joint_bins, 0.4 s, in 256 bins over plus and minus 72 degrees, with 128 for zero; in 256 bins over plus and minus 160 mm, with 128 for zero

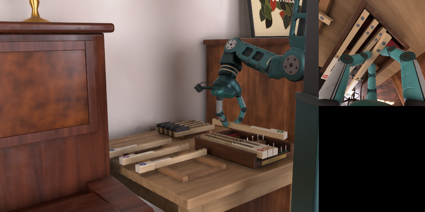R joints -26 0 105 34 -110 84, 328 165 103, 11 -8 -99, 66 -74 13, 27, tips 0 -9 153, 25 14 152, -25 14 153. Torso joints 811. Base. Camera -845 481 371, 98 -7 -17, -8 -100 -2

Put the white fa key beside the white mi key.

138 130 120 138 133 131 22 128 128 128 128 128 128 128 128 128 128 128 128 128
